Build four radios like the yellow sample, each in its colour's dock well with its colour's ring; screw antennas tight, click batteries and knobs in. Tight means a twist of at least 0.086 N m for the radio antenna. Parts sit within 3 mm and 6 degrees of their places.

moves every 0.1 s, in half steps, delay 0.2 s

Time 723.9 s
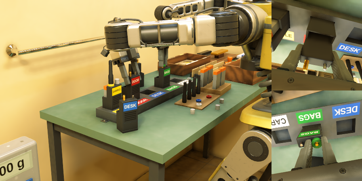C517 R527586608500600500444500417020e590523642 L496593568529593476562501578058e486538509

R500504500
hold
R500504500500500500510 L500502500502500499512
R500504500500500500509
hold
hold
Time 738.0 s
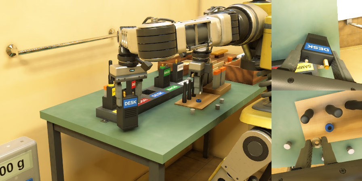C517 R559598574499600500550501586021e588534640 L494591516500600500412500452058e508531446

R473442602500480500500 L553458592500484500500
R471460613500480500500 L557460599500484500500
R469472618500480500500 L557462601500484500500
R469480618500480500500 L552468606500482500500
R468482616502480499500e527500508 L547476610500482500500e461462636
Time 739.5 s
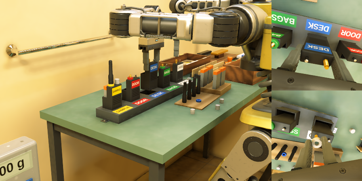C517 R544578630500600500518500598021e613525653 L513584590500600499437500422058e489530522

hold
hold
L499510498
L501520496
L501528496
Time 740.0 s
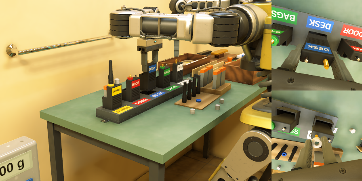C517 R544578630500600500518500598021e613525653 L513585590500600500437500422058e489530522

L502530499
L500532500
L500530500
L500516500
L500504500
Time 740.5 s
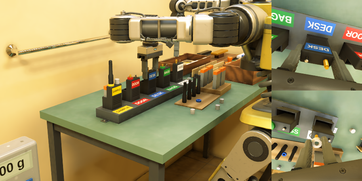C517 R544578630500600500518500598021e613525653 L513594590500600500437500422058e489534522

hold
hold
R500510500 L500502500498500501512
R500520500 L500500500
R500528500 L500490500500500500500
R500528500 L500474500
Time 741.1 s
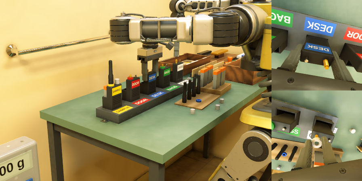C517 R544581630500600500518500598021e613526653 L513594590500600499437499422070e489534522

R499528498 L500456500
R500524500 L504444499
R500514500 L519452493
L537470484500498500463
L564492475
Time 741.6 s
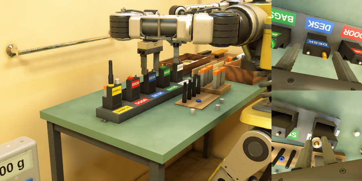C517 R544586630500600500518500598021e612529653 L515583589500600500437499422070e489529522

L586504465500496500500
L599510460
L603514459499496498500e512500530
L603524467499496498500
L600536480499496498500
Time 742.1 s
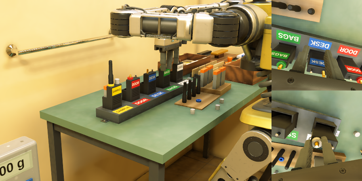C517 R544586630500600500518500598021e612529653 L537584580499600500440500420033e490529526

L591556499499496498500
L579572517500496500500
L558576518500496500500
L541568514
L519552508
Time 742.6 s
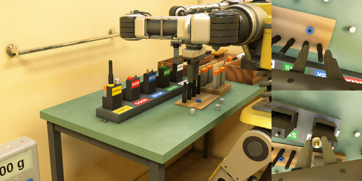C517 R544586630500600500518500598021e612529653 L559597579499600500442499418033e499538542

L505534503500498500500
L498516501
L500504500
hold
hold
